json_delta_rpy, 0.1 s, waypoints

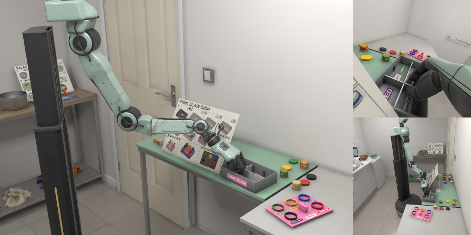R 724 -260 46, 35 3 -94, 45 -88 14, 2, tips 19 46 148, 30 67 150, 7 67 149, -13 51 67. Base. Camera 219 -1857 891, 13 93 -33, 99 -15 -4

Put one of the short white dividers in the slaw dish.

{"arm": {"position": {"x": -2.0, "y": 0.3, "z": 2.0}, "rotation": {"roll": 0.2, "pitch": -0.3, "yaw": 0.0}, "grip": 0.07, "thumb": {"thumb_x": 0.0, "thumb_y": -5.0, "thumb_z": 0.0}, "index": {"index_x": 0.0, "index_y": 5.0, "index_z": 0.0}, "middle": {"middle_x": 0.0, "middle_y": 5.0, "middle_z": 0.0}, "ring": {"ring_x": 0.0, "ring_y": -1.0, "ring_z": 2.0}}, "base": {"forward": -0.9, "left": 0.0, "turn_left": 0.0}}
